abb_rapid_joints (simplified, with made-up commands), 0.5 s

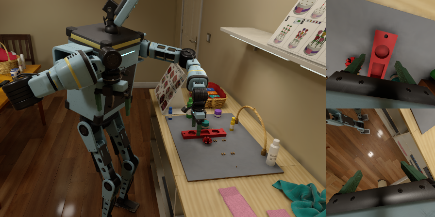R joints 97 81 -62 132 -75 107 -47, 297 -364 1140, 0 0 -100, 99 17 0, 110. L joints 96 17 -110 77 90 -68 95, 509 90 875, 0 0 -100, -57 82 0, 84. Torso joints 499. Base. Camera 831 -1059 1576, -38 82 -44, 90 43 3
T_ROB_R: MoveAbsJ [97.1,81.5,-62.2,131.8,-74.8,107.3,-47.2], v10, fine, tool0;
T_ROB_R: g_MoveTo 110.0;
T_ROB_L: MoveAbsJ [96.5,17.1,-110.0,76.7,89.9,-67.7,95.2], v10, fine, tool0;
T_ROB_L: g_MoveTo 84.4;
Set_torso [499.1];
Set_base [0.0,0.0,0.0];

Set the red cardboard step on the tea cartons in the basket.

T_ROB_L: MoveAbsJ [93.4,15.9,-110.4,73.8,88.3,-66.0,94.3], v60, fine, tool0;
T_ROB_L: g_MoveTo 66.4;
Set_base [0.1,-0.1,0.0];
